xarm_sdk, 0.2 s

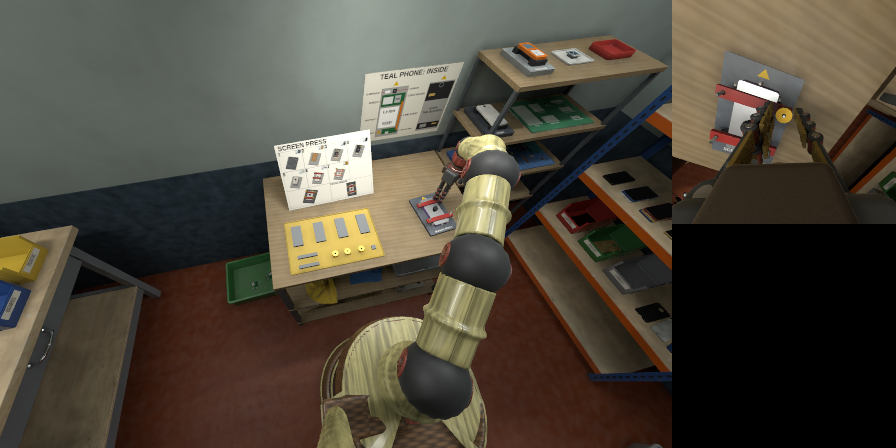R 714 -384 65, 0 0 -100, 56 -83 -1, 34. Base. Camera 50 178 967, 53 -6 -85, -11 -99 0
arm.set_servo_cartesian([713.8, -384.3, 64.7, -179.7, 0.1, 33.9])
arm.set_gripper_position(220)
base.move(0.0, 0.0, 0.0)

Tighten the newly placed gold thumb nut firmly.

arm.set_servo_cartesian([714.2, -384.3, 65.5, -180.0, -0.2, 63.4])
base.move(0.2, 0.0, 0.0)
